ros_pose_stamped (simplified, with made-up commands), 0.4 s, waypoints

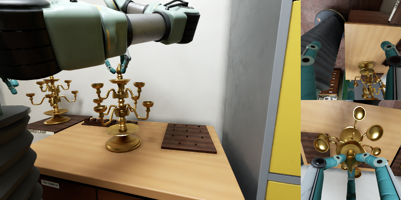R 389 -359 1218, 0 0 -100, 79 61 0, 28, tips 0 -22 146, 19 9 146, -19 12 146. L 429 73 1153, -14 -28 -95, 99 4 -15, 142, tips 0 82 147, 71 -41 147, -71 -41 147. Base. Camera -209 -340 1198, 96 -23 -18, -24 -97 -2
right_pose: {position: {x: 0.3894, y: -0.3594, z: 1.2177}, orientation: {x: -0.442, y: -0.897, z: 0.000, w: 0.003}}
right_gripper: {position: 0.0277}
right_thumb: {thumb_x: 0.0000, thumb_y: -0.0219, thumb_z: 0.1459}
right_index: {index_x: 0.0190, index_y: 0.0094, index_z: 0.1462}
right_middle: {middle_x: -0.0188, middle_y: 0.0121, middle_z: 0.1461}
left_pose: {position: {x: 0.4292, y: 0.0729, z: 1.1529}, orientation: {x: 0.675, y: 0.721, z: -0.150, w: 0.045}}
left_gripper: {position: 0.1421}
left_thumb: {thumb_x: 0.0000, thumb_y: 0.0820, thumb_z: 0.1466}
left_index: {index_x: 0.0711, index_y: -0.0410, index_z: 0.1465}
left_middle: {middle_x: -0.0711, middle_y: -0.0410, middle_z: 0.1465}
base: {forward: 0.0000, left: 0.0000, turn_left: 0.000}

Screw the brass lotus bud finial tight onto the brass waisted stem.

right_pose: {position: {x: 0.3875, y: -0.3589, z: 1.2469}, orientation: {x: -0.443, y: -0.897, z: 0.000, w: 0.003}}
right_gripper: {position: 0.0451}
right_thumb: {thumb_x: 0.0000, thumb_y: -0.0329, thumb_z: 0.1465}
right_index: {index_x: 0.0289, index_y: 0.0167, index_z: 0.1469}
right_middle: {middle_x: -0.0290, middle_y: 0.0168, middle_z: 0.1470}
left_pose: {position: {x: 0.4292, y: 0.0727, z: 1.1529}, orientation: {x: 0.675, y: 0.721, z: -0.150, w: 0.045}}
